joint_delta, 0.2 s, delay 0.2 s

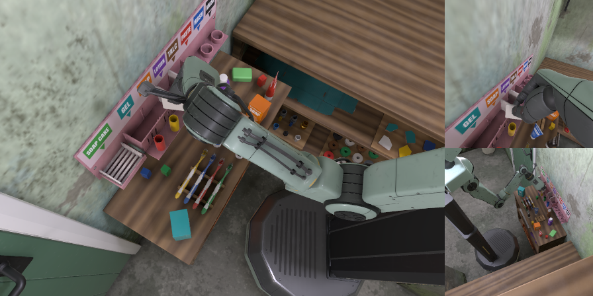R joints 7 15 112 -39 -100 87, 610 -201 1055, 45 -9 -89, -20 -98 0, 0, tips 19 46 148, 23 63 150, 8 54 76, -13 52 68. Torso joints 745. Camera 504 155 1654, -3 -37 -93, -99 -11 7

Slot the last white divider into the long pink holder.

R446604334421417675500t504510497i501491497m500500500r500500499
